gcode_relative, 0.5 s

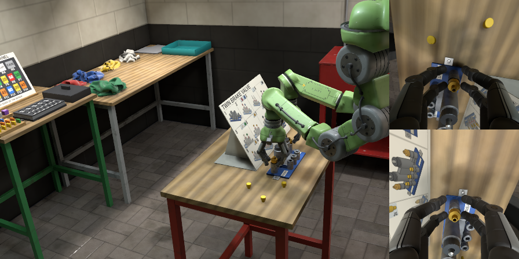R 420 -187 67, -1 0 -100, -99 -15 1, 27, tips 18 -21 146, 18 22 146, -18 22 147, -18 -22 147. L 413 25 67, 1 0 -100, 99 16 1, 27, tips 19 21 147, 18 -22 147, -18 -21 147, -18 21 147. Base. Camera -116 1402 882, 49 -77 -41, -86 -50 -9

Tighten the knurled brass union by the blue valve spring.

T1 G91 G1 X9.6 Y5.0 Z0.1 A0.2 B0.0 C35.3 S5.8
T1 M100 (thumb) 0.0 11.0 -3.0
T1 M100 (index) 0.0 -14.3 -4.0
T1 M100 (middle) 0.0 -16.9 -4.6
T1 M100 (ring) 0.0 16.0 -4.5
T2 G91 G1 X-9.1 Y-6.1 Z-0.2 A-0.2 B0.0 C35.2 S4.4
T2 M100 (thumb) -0.3 -11.5 -3.0
T2 M100 (index) 0.0 15.1 -4.4
T2 M100 (middle) 0.0 15.3 -4.4
T2 M100 (ring) 0.0 -14.0 -4.5
